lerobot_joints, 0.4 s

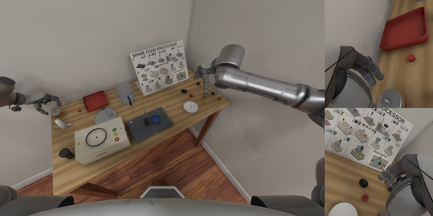R joints 53 60 -55 122 45 -75 61, 641 -201 243, 0 0 -100, 98 20 0, 104, tips 9 -10 133, 25 112 135, 6 113 135, -11 113 131. L joints 42 75 -60 52 133 -46 -64, 605 683 74, 1 0 -100, -89 46 -1, 62, tips 12 -12 135, 26 -90 136, 7 -90 136, -11 -43 71. Torso joints 833. Base. Head 0 52. Camera 132 2 685, 62 0 -79, 0 -100 0
{"right_j1.pos": 52.6, "right_j2.pos": 59.5, "right_j3.pos": -54.9, "right_j4.pos": 122.2, "right_j5.pos": 44.7, "right_j6.pos": -74.7, "right_j7.pos": 61.2, "right_grip.pos": 100, "right_thumb_x.pos": 8.7, "right_thumb_y.pos": -10.1, "right_thumb_z.pos": 133.0, "right_index_x.pos": 24.9, "right_index_y.pos": 112.4, "right_index_z.pos": 134.9, "right_middle_x.pos": 6.5, "right_middle_y.pos": 112.8, "right_middle_z.pos": 135.3, "right_ring_x.pos": -11.4, "right_ring_y.pos": 113.2, "right_ring_z.pos": 131.3, "left_j1.pos": 42.0, "left_j2.pos": 75.1, "left_j3.pos": -60.3, "left_j4.pos": 52.1, "left_j5.pos": 132.7, "left_j6.pos": -46.2, "left_j7.pos": -64.1, "left_grip.pos": 60, "left_thumb_x.pos": 12.2, "left_thumb_y.pos": -11.9, "left_thumb_z.pos": 134.5, "left_index_x.pos": 26.0, "left_index_y.pos": -89.8, "left_index_z.pos": 135.6, "left_middle_x.pos": 6.7, "left_middle_y.pos": -89.8, "left_middle_z.pos": 135.8, "left_ring_x.pos": -10.9, "left_ring_y.pos": -43.2, "left_ring_z.pos": 71.1, "t1.pos": 832.9, "forward.pos": 0.0, "left.pos": 0.0, "turn_left.pos": 0.0, "pan.pos": 0.0, "tilt.pos": 51.6}

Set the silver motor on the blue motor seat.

{"right_j1.pos": 52.5, "right_j2.pos": 59.5, "right_j3.pos": -55.0, "right_j4.pos": 122.1, "right_j5.pos": 44.6, "right_j6.pos": -74.7, "right_j7.pos": 61.2, "right_grip.pos": 100, "right_thumb_x.pos": 8.8, "right_thumb_y.pos": -9.9, "right_thumb_z.pos": 133.1, "right_index_x.pos": 24.9, "right_index_y.pos": 112.2, "right_index_z.pos": 134.9, "right_middle_x.pos": 6.5, "right_middle_y.pos": 112.7, "right_middle_z.pos": 135.4, "right_ring_x.pos": -11.4, "right_ring_y.pos": 113.0, "right_ring_z.pos": 131.4, "left_j1.pos": 41.8, "left_j2.pos": 70.9, "left_j3.pos": -60.6, "left_j4.pos": 45.7, "left_j5.pos": 134.6, "left_j6.pos": -46.8, "left_j7.pos": -68.8, "left_grip.pos": 60, "left_thumb_x.pos": 12.0, "left_thumb_y.pos": -11.7, "left_thumb_z.pos": 134.5, "left_index_x.pos": 26.0, "left_index_y.pos": -89.9, "left_index_z.pos": 135.6, "left_middle_x.pos": 6.6, "left_middle_y.pos": -89.9, "left_middle_z.pos": 135.8, "left_ring_x.pos": -10.9, "left_ring_y.pos": -43.5, "left_ring_z.pos": 70.5, "t1.pos": 833.7, "forward.pos": -0.1, "left.pos": 0.2, "turn_left.pos": 0.0, "pan.pos": 0.1, "tilt.pos": 51.6}
